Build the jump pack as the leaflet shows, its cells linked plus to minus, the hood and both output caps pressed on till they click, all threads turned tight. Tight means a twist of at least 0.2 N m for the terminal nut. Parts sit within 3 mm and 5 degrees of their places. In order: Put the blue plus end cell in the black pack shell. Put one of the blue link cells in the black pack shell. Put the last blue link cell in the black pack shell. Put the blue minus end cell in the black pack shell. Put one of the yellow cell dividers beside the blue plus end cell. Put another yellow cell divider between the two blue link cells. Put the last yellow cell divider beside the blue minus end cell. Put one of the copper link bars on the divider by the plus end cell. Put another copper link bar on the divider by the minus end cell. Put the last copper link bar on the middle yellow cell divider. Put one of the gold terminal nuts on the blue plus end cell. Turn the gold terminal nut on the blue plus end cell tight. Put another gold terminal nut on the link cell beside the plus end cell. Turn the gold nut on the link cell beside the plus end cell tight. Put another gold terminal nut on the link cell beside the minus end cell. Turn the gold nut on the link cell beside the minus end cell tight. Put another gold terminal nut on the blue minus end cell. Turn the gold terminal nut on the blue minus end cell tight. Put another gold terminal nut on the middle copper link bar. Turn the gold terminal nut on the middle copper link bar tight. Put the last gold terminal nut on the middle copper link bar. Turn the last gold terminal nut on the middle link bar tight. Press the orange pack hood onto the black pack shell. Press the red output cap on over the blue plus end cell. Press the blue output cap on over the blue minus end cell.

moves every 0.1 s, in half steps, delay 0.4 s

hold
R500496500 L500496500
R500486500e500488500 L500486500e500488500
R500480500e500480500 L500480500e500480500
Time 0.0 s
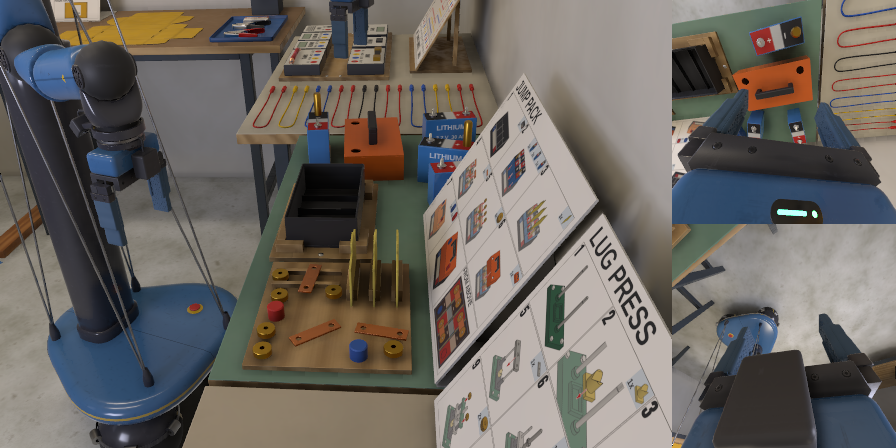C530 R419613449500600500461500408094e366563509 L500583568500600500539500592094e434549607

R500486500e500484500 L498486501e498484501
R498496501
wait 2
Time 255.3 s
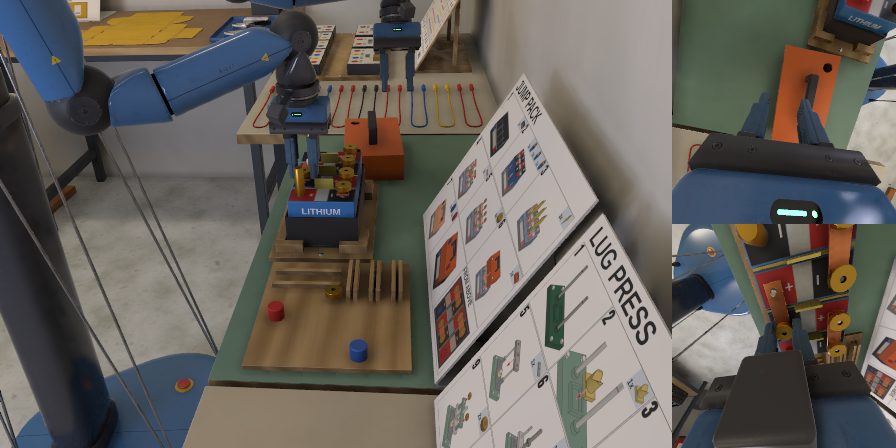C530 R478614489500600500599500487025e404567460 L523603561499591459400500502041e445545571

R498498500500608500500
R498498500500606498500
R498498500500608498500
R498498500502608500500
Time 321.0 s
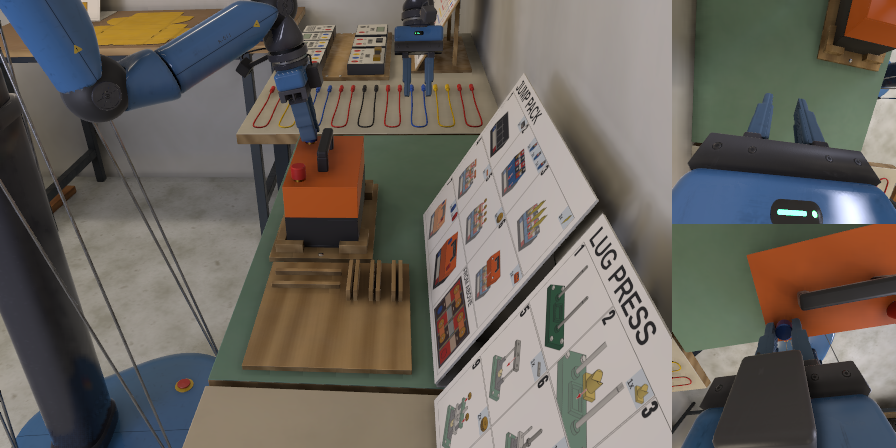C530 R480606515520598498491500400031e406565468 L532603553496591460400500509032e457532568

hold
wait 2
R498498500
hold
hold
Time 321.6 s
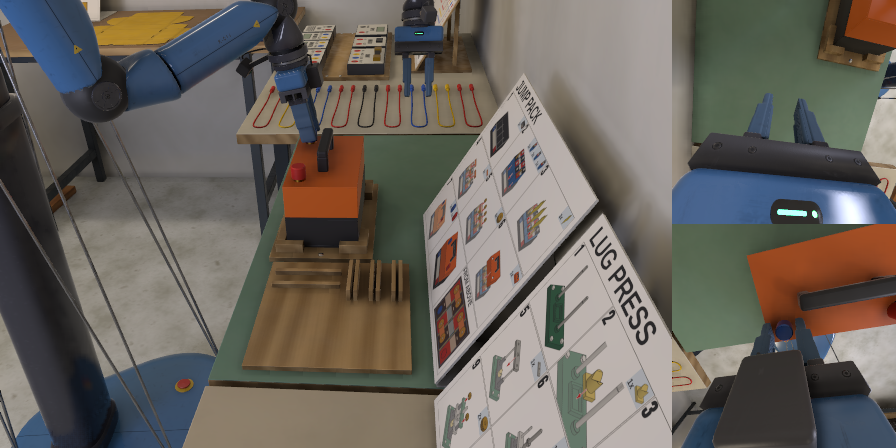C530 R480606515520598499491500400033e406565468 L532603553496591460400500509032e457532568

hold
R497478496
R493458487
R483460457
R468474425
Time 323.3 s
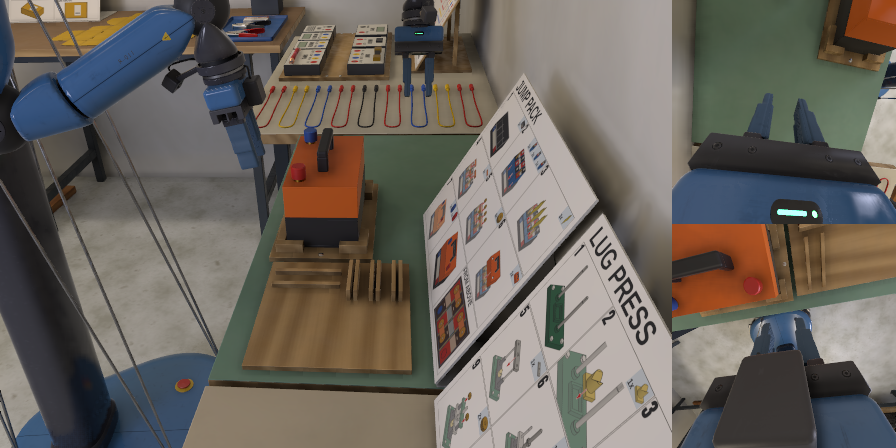C530 R459597466520598499492501400033e377569450 L532603553496591460400500509032e457532568

R494500483
hold
hold
hold
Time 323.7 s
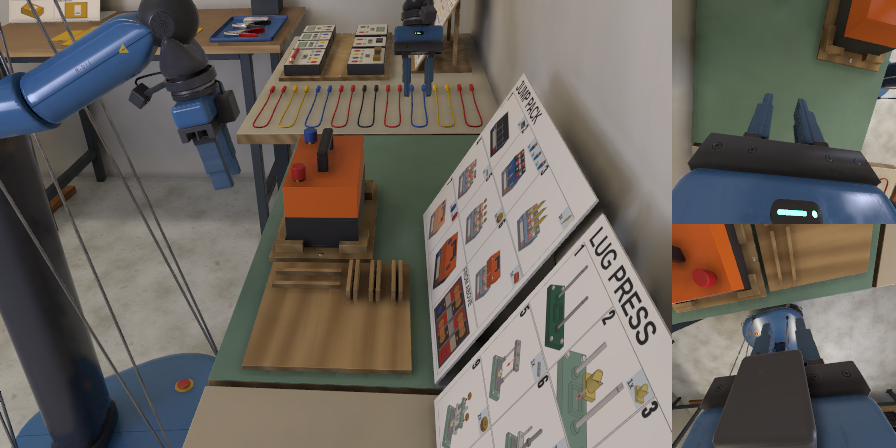C530 R453597452520598499491501400033e367567452 L532603553496591460400500509032e457532568

hold
hold
hold
hold
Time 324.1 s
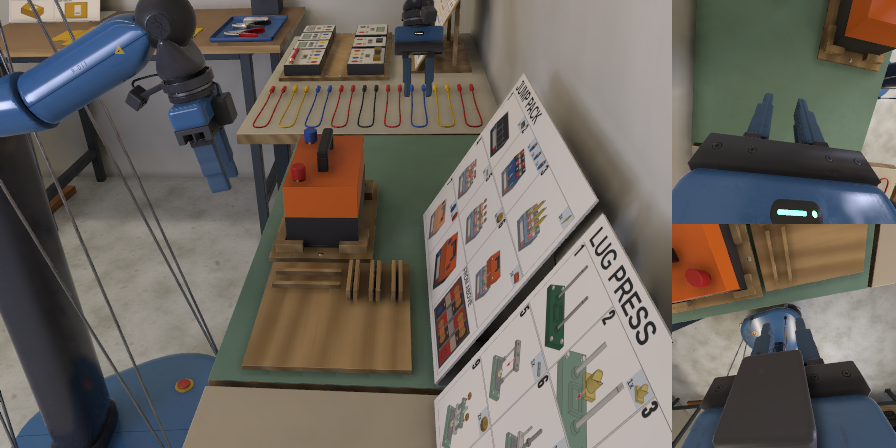C530 R452597450520598498491500400033e366567452 L532603553496591460400500509032e457532568

hold
hold
hold
hold
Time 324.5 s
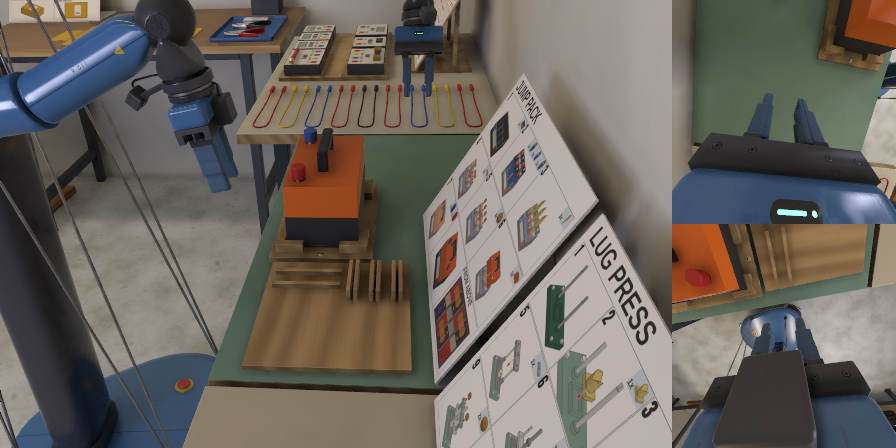C530 R452597450520598498491500400033e366567452 L532603553496591460400500509032e457532568

hold
hold
hold
hold
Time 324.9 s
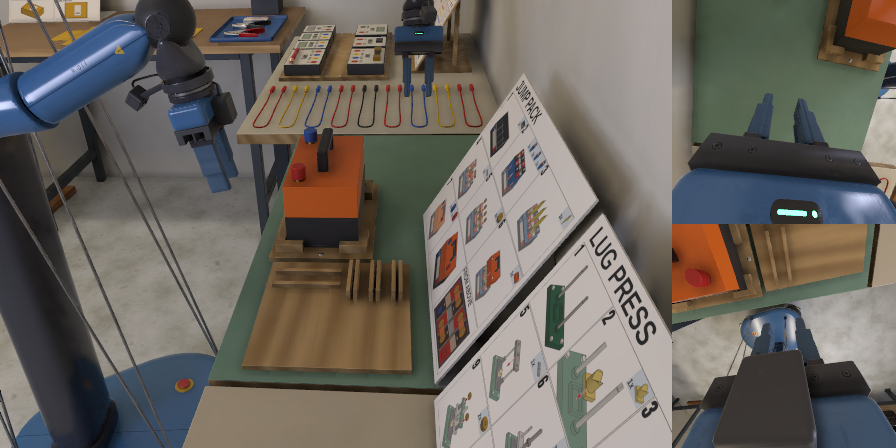C530 R452597450520598498491500400033e366567452 L532603553496591460400500509032e457532568

done
